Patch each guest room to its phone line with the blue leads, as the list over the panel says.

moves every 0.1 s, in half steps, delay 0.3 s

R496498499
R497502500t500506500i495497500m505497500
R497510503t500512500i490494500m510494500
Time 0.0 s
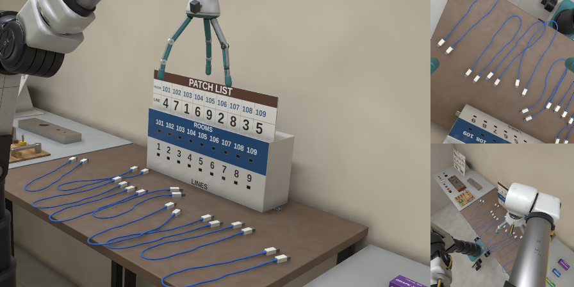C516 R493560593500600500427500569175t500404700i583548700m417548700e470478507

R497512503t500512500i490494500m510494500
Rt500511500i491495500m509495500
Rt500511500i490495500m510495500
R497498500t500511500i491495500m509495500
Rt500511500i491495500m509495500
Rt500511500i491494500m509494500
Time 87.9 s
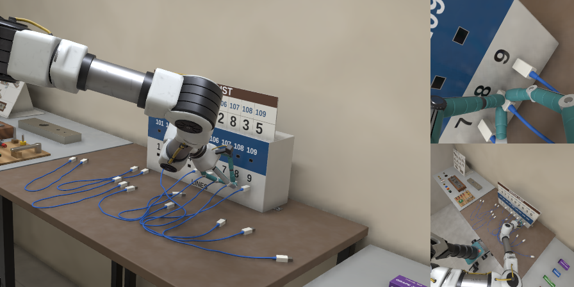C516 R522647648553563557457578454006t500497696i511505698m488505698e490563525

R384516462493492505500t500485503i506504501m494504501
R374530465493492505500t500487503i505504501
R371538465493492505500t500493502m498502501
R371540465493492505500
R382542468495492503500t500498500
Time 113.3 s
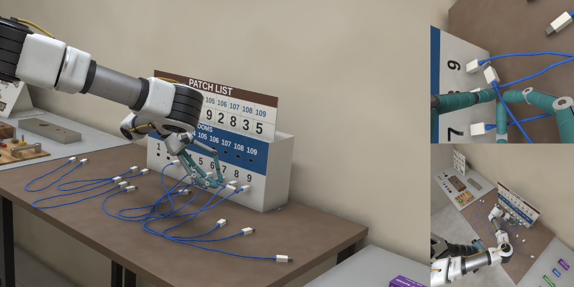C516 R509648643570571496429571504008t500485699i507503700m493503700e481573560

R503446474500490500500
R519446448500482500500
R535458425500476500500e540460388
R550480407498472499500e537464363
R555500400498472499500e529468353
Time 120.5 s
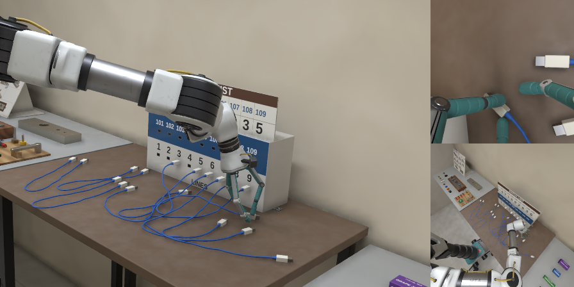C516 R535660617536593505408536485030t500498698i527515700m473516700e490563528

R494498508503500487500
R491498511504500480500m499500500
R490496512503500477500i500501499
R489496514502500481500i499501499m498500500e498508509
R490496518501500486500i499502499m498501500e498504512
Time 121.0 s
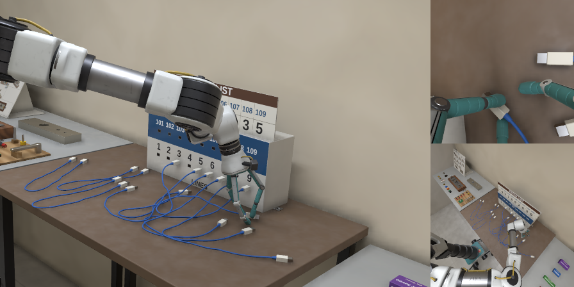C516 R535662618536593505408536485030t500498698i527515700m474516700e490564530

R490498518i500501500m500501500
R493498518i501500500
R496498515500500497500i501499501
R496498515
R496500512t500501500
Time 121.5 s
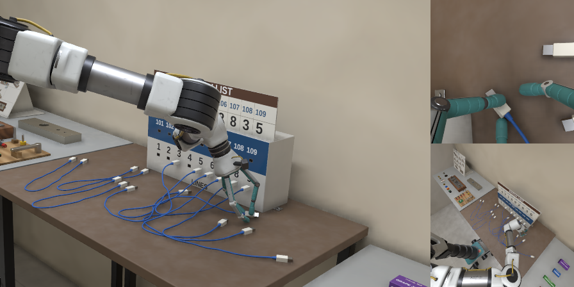C516 R535661621547588507413547486030t500498698i526517699m472515699e489565531

hold
hold
Ri499501500m497501501
Ri498501499m496502501
Rt500499500m495503501
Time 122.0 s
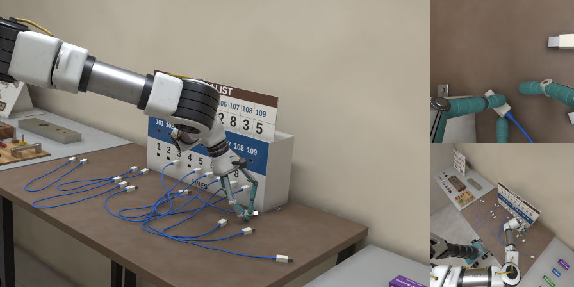C516 R534661624548588507414548486029t500499698i528515700m474515699e489566534

Ri498501499m494504501
R497498500i501500500m493505501
hold
Rm494506502
Ri501500501
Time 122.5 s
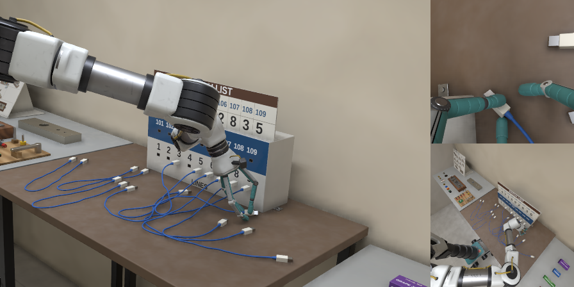C516 R534661624548588507414548486029t500498698i525516699m474515699e489566534

Rm496506502
Rm497505501
Rm498505501
R497500500500500500500m499505500
Rm500504500
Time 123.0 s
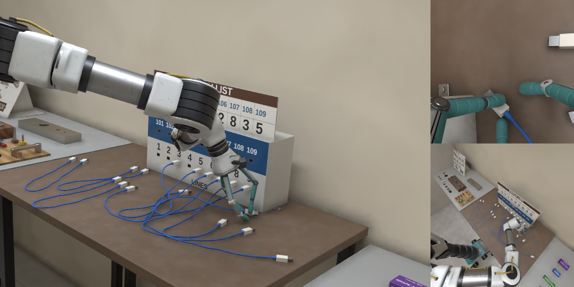C516 R534661624548588507414548486031t500498698i527516700m472516700e489566534

Rm500504499
Rm500503500
Rm500502500
Rm499500501
R497494497t500480502i492495500m509493501
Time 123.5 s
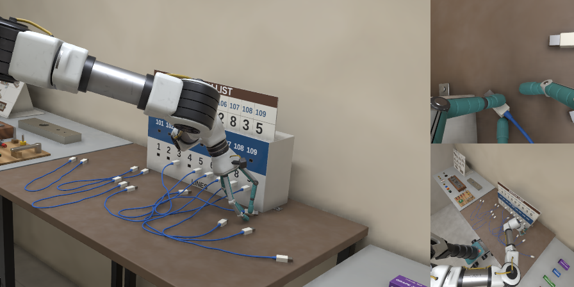C516 R534661624548588507413548486031t500498698i527516700m473517699e489566533

R498484496m510492501
R498476496500496497500m510493500
R497476497503490493500m506495499
R496486499504482488500
R494494498507474482500m500498499
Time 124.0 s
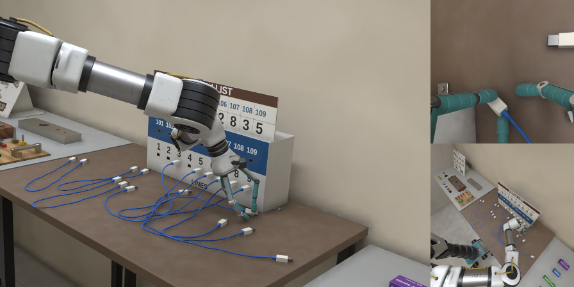C516 R534661624548588507413548486031t500482700i521512700m480512700e489566533

R493496499508468481500m498499500
R492496501510464478500m497501500
R490494502510464478500m496503501
R490496502510466478500m497503500
R492496501508468481500
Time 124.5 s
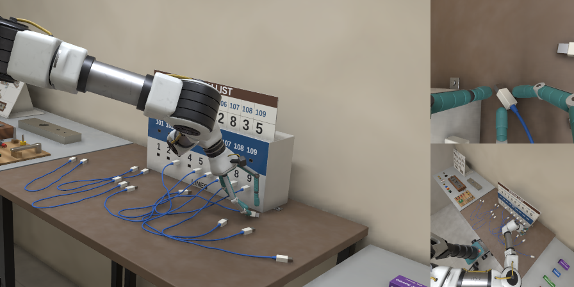C516 R534658624553583516420556477028t500478700i519511700m485507699e489565527

R494496501507472482500m499501500
R496498499506478487500
R496498499
hold
hold
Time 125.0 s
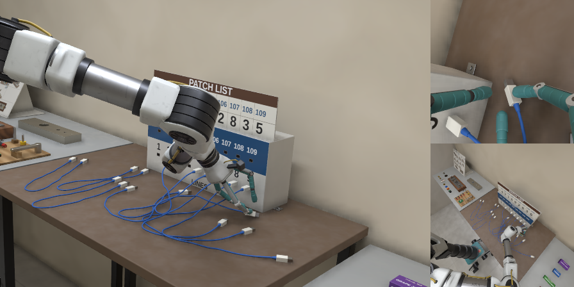C516 R533657626559573534436568464031t500478700i519511700m482510699e489567518

hold
hold
R506504499500508500500
R511510499500512500500
R512518502498514499500
R507518501498510499500
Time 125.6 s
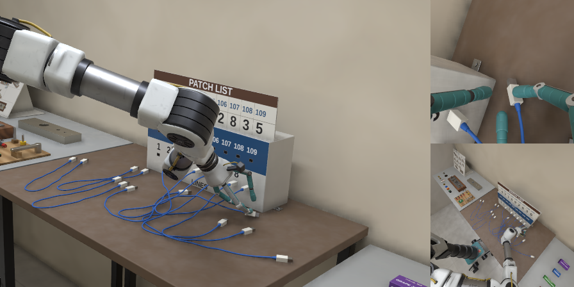C516 R533657626559571539441571461031t500478700i519511700m481510700e488568515

R503516500
R500512500
hold
hold
hold
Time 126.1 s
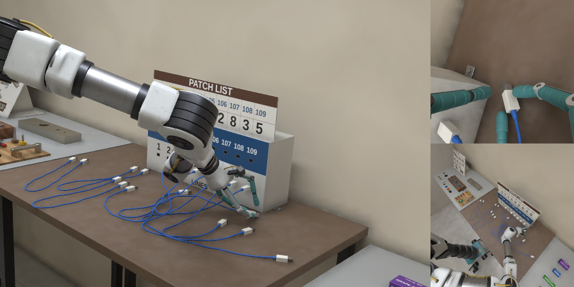C516 R536660626562571534438571465031t500478700i519511700m481510700e488570519

hold
R497494497
R497490500499502502500
R499482502497510507500
R499474504496518515500e508474522
R498468499492526522500
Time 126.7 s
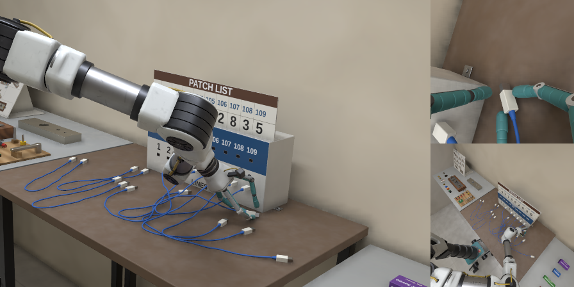C516 R536661626562571534438571465031t500478700i519511700m481510700e488571519

R498466493491532526500
R496474486490532528500
R494484485490530528500
R494492485491526524500
R498494490493522518500
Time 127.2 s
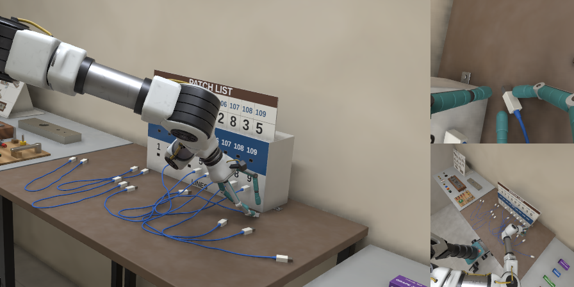C516 R536658625558578524427563472031t500478700i519511700m481511700e489566523

R497496495494514511500
R497496497
hold
hold
hold
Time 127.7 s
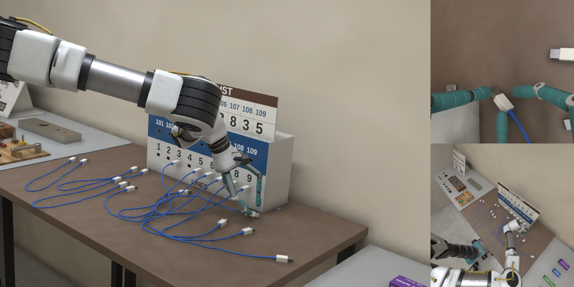C516 R535657622548587510415549483031t500478700i519511700m481511700e490563528

hold
hold
Rt500509500i509506500m491506500
hold
Rt500509500i509505500m491506500
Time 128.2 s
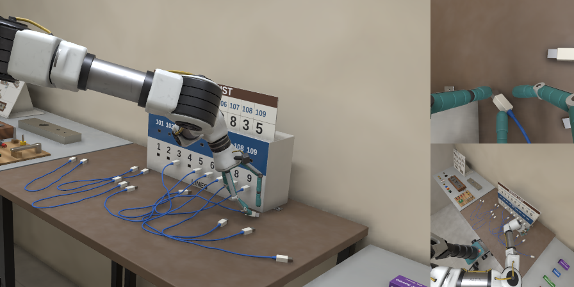C516 R535657621547588509414548483031t500478700i519511700m481511700e490563529

Rt500511499i505503500m495503500
Rt500511498
Rm498501500
hold
hold
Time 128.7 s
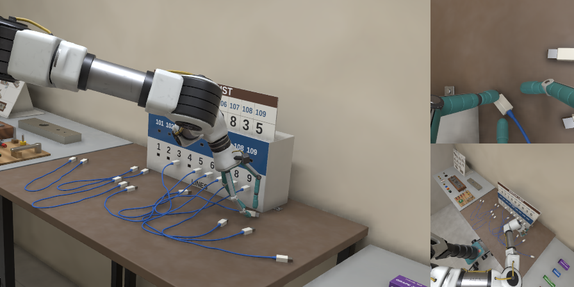C516 R535657621547588509414548483039t500491700i529517700m471517700e490563529

hold
R497506503
R498514506
R497518507
R497514507
R495508506
R496506505
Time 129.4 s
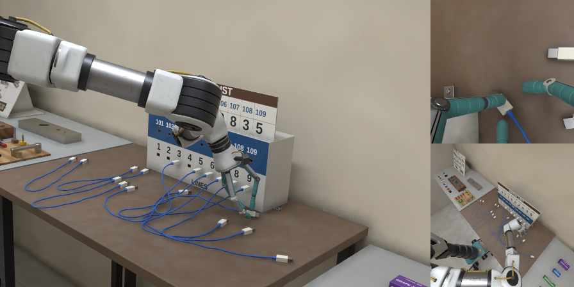C516 R535658622547588509414548483036t500498698i531518700m470518700e490563529

R496502505
R498500506
R498496509
R497496510
R496496512
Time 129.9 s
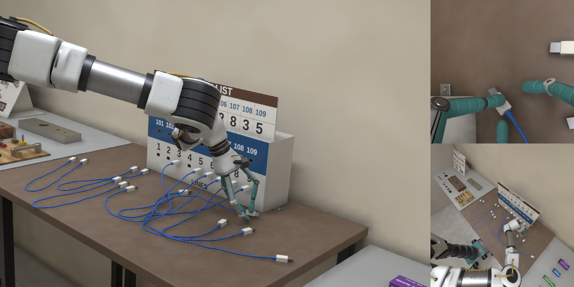C516 R535660623547588509414548483036t500498698i531518700m470518700e489565531

R497498513
R496500515
R496502515
R497504513
R498504512500500500500
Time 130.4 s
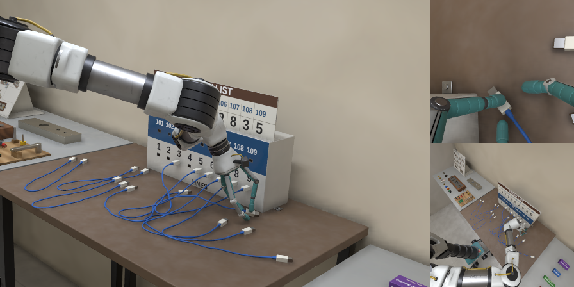C516 R535660625547588509414548483036t500498698i531518700m470518700e489565533

R498502509
Rm498500500
R496502505m496500500
Rm495501501
Ri499502500m494502501
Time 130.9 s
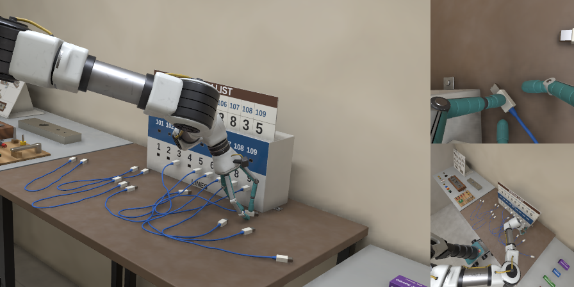C516 R535661627547588509414548483035t500498698i531517700m471518699e489566535

Ri499504500
Rm495504501
Ri498505500m495505501
Ri490497501m509497501
hold
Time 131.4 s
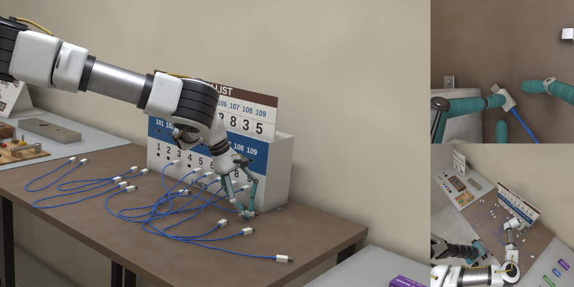C516 R535661628547588509414548483036t500498698i531517699m469517700e489566535

Ri494497501m508497501
R498500499i503502501m497501501
Ri507503502m492503502
Ri508503502m490503502
hold
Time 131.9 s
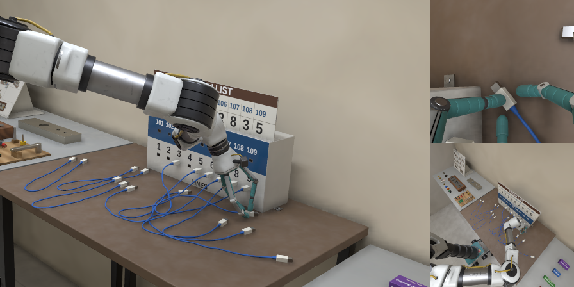C516 R534661628547588510414548483024t500498698i522514700m476514700e489566536

hold
hold
hold
R496504499503506484500t500485502i486492498m517493497
R492508501505510468500i483491497m520492497
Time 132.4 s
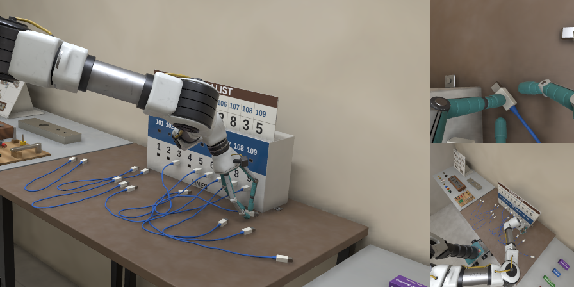C516 R535661628547588510414548483031t500498698i527515701m471514702e489566536

R487510503505514455500i484491497m521491496
R486506504507514454500i497499499m511494497
R487502503505510465500i500502500
R492500501504506480500i500502500m505498498
Ri498501500m503499499
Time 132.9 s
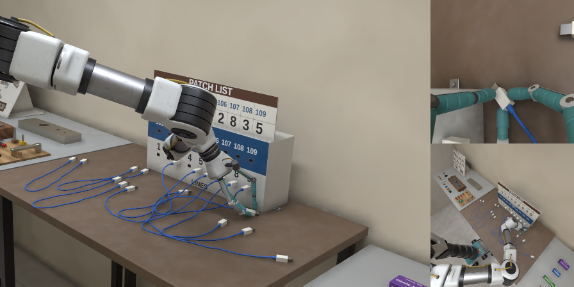C516 R535662628561579508422562488018t500484700i514506699m488507699e488569537

R497498500i497501499m501500500
Ri496501499m500501500
Rm499501500
Ri496500499m499502500
Rm499502501
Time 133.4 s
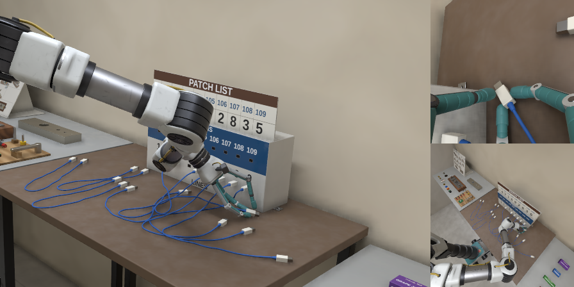C516 R534662628570571508430571492018t500483700i516509700m490506698e486574539

Rm499502501
Ri497499499m499501500
Rm499501500
Rm499501500
Rm499501500
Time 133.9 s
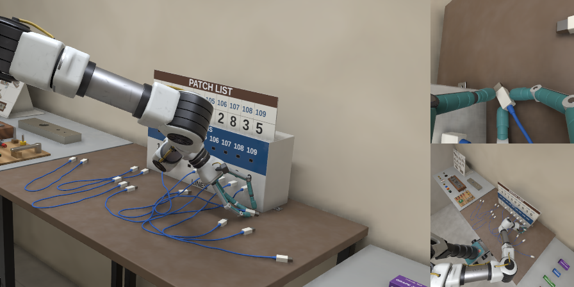C516 R534662628570571508430571492020t500483700i514509699m487508699e486574539

Rm499501500
Ri499499500m499501500
hold
Ri500499500m499500500
Ri501500500
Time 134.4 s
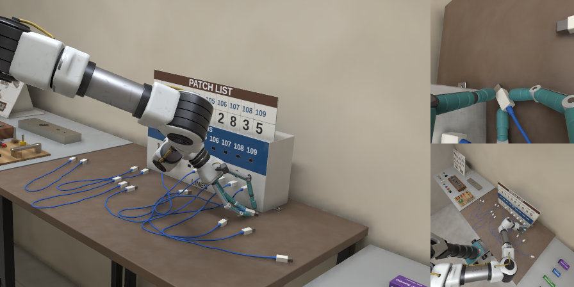C516 R534662628570571508430571492020t500483700i513509699m486509699e486574539

Rt500503500i499499501m501499500
Rt500506499i497498500m504498500
Rt500506500i496498500m504498500
Rt500501499i497499499m502499499
Rt500507498i489494496m510494496
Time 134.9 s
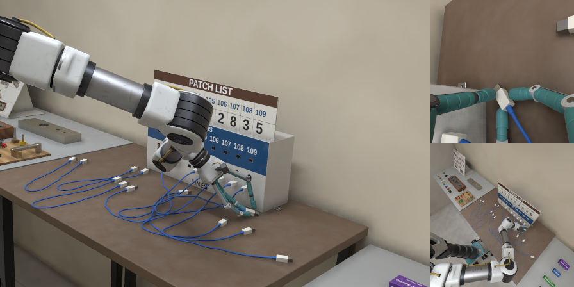C516 R534662628570571508430571492018t500485700i513508700m486508699e486574539

Rt500514495i479489492m520489492
Rt500520492i472485487m527485488
hold
hold
hold
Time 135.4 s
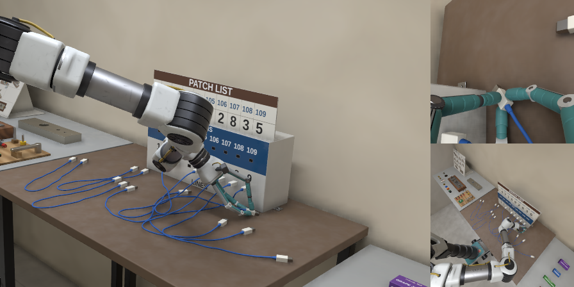C516 R534662628570571508430571492009t500493698i511504699m489506699e486574539

R494486495500496500500t500515494
R490470490501492498500
R484446482501482498500
R478426477503472497500e519452423
R468402476501460496500
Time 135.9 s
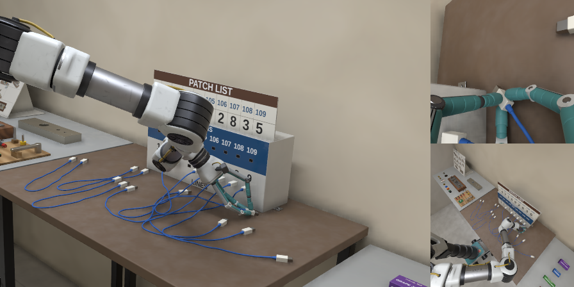C516 R534661628570571508430571492007t500494697i511504699m489505699e486574539

R458386482502454494500
R444380499502452494500
R436382518504452495500
R432394543503452497500
R436408559501452496500
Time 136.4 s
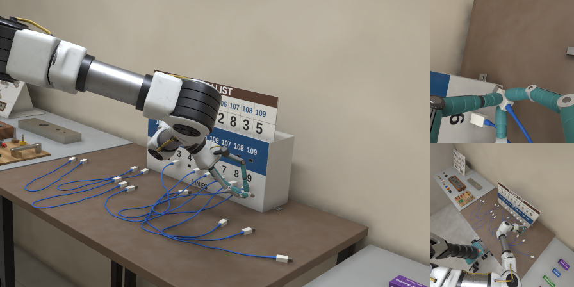C516 R529644625568569525435573477007t500494697i511504699m489505699e490565524

R453436567501454496500
R474466567501458496500
R496492553503466497500
R508506535503474497500
R509508518
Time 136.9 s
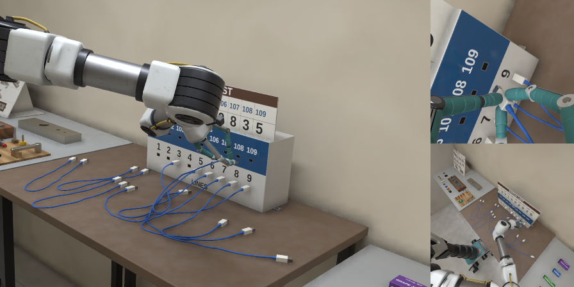C516 R517626636558566547449575458007t500494697i511504699m489505699e490556515

hold
hold
hold
hold
R502502501510494490500
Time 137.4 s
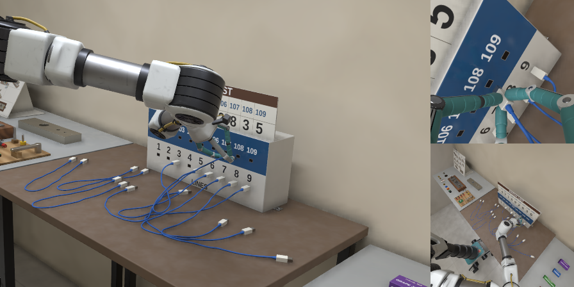C516 R517626643552565556456576452007t500494697i511504699m489505699e490556515

R505506504518488481500e493522471
R506508505519486480500
R506504505514490483500
R507498511508494491500
R509496515
R510494516503498497500
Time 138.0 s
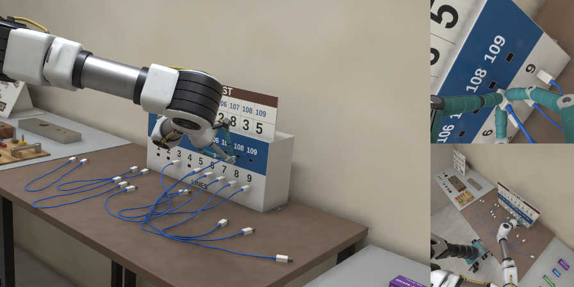C516 R518627644553557562464582456007t500494697i511504699m489505699e490559512

R510494516
R510496510501500498500
R508496509
hold
hold
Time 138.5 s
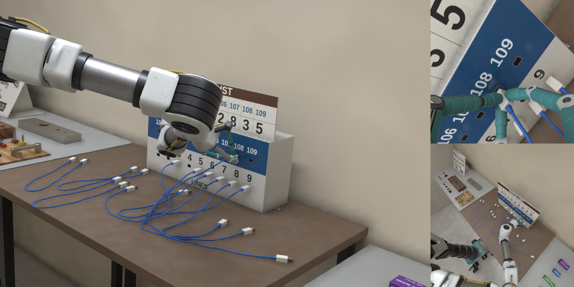C516 R521627646554552566469585458007t500494697i511504699m489505699e489560513

Rt500513495i474484487m527488488
hold
hold
R499496504t500507498i486492495m514494495
R496498502t500500499i499500500m500499500
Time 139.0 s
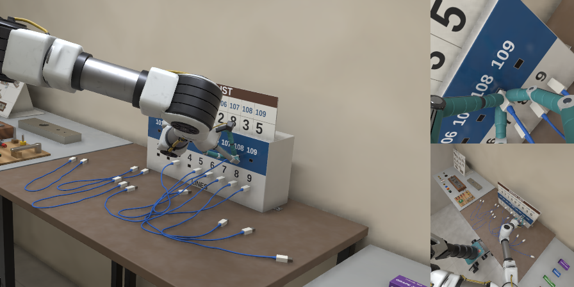C516 R521627647554552566469585458006t500496696i511505699m489504699e490560514

R494498498t500499500i501501500m499500500
R489500494t500498500m499501500
R484500487502504501500t500498501i501501500m499501500
R478502482503506500500t500497500i501501500m498502500
R477502481506510499500t500490501i505504500m495504500
R480502484506512499500t500489502m496504500
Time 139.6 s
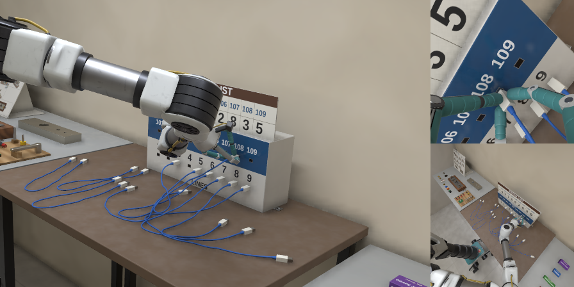C516 R521627647554552566469585458011t500494697i513506700m487505699e489561513

R485500490t500491502i503502500
hold
R496498499501502498500
hold
hold
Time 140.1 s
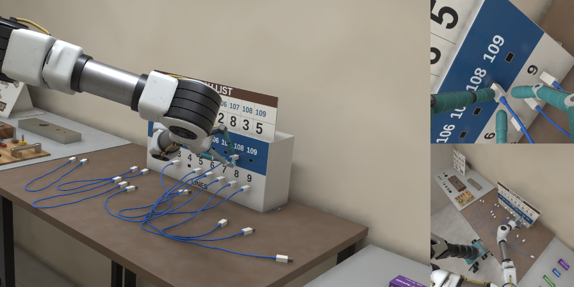C516 R518628643558550564466586463027t500482699i518510700m482509699e489563512

hold
Rt500504500i494497501m505498501
hold
Ri494497500m506497501
Ri492496499m507496500
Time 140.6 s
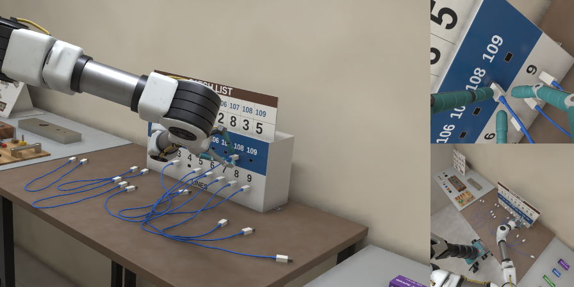C516 R518628643559550564466587463027t500481699i518510700m482510699e489563512

Ri493496499m507496499
hold
Ri497498499m504498499
Ri495497499m507496499
Ri493496498m509495498
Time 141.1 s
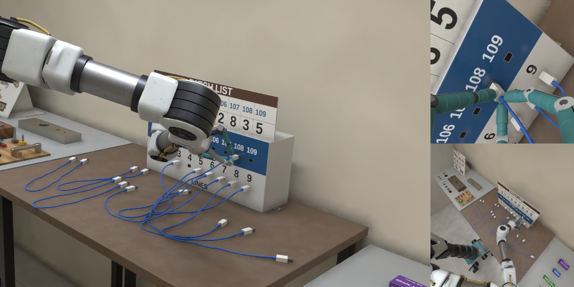C516 R518628643559550564466587463010t500484699i508504700m491505700e489563512

Ri491496498m510495497
Ri489497497m511496496
Ri488498496m511497496
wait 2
R502494504
R505492509
R511490514
R515488517501500498500
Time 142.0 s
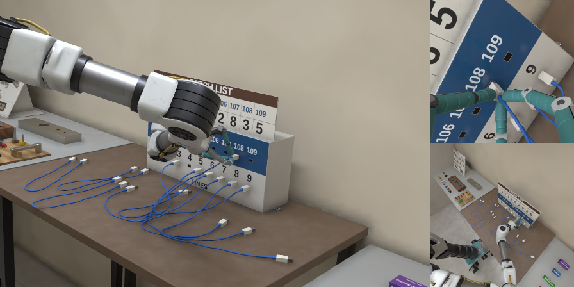C516 R518628643559550564466587463008t500484699i507502700m493503700e489563512

R519486521i499499499m502499498
R521486522m504497498
Ri498496499m505495498
R511490514m505492498
Rm503493499
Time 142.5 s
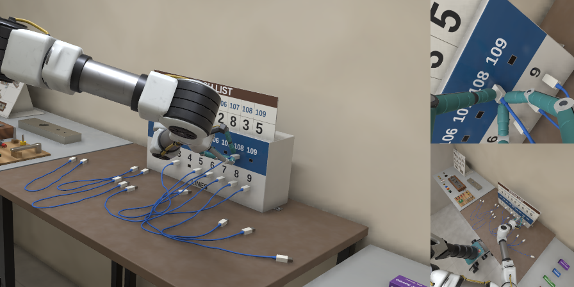C516 R519626645559550564466587463013t500484699i508507700m491508700e489563513

hold
hold
R499500502i498497499m502496499
R488502493501500498500i500499500m500499500
R480496484t500499500i501500500m499500500
R468482476t500498500i502501500m499502500
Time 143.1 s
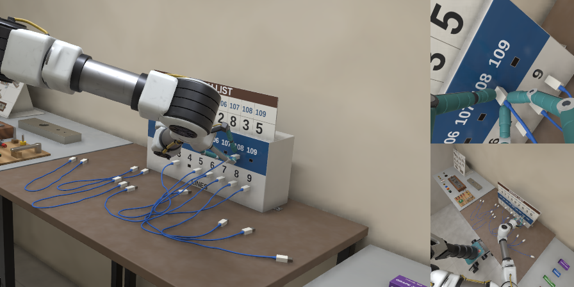C516 R520626645558550564466586463015t500484699i509509700m491510700e489562514

R450464470499500502500t500497500i503502500m498502500
R432454473497502503500t500495500i505503500m495502500
R405466493496502505500t500493500i509504499m492502499
R386486516493504505500t500496500i507502499m493501499e506506549
R373510533492504506500t500500501e505522579
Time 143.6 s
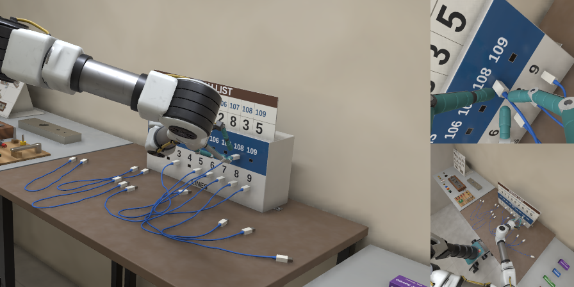C516 R515623642558550564466587463020t500482699i511509700m489511700e489562511

R368522542492504506500i501499500m498499500e503528598
R368530542492504506500t500501500
R369530541492504507500
R369532541492504507500
R369532541491504508500
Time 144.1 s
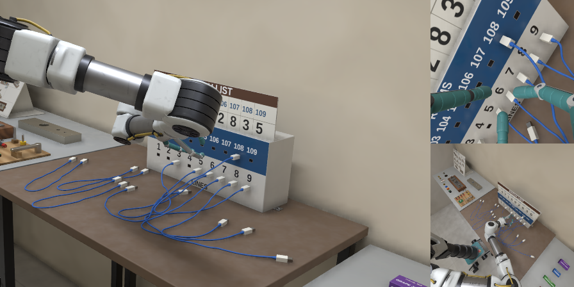C516 R492623645558555560461583461032t500478700i519512699m481511699e490564521

R371532542491504508500
R371532542494504508500e459544614
R371536542494504508500
R375542540494504508500
R394566532491504508500
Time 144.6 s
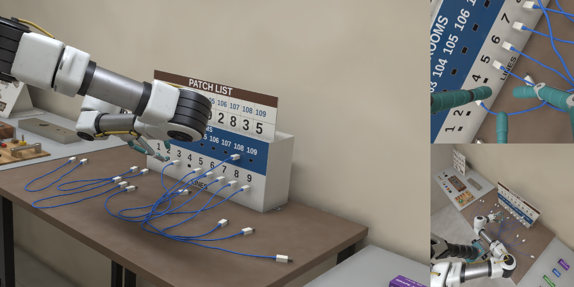C516 R466631653556562555456579457032t500478699i519511699m481511700e486573544

R423588525492504507500
R450600514492502507500
R470594509495502506500
R481572505495502506500
R486552504496502505500
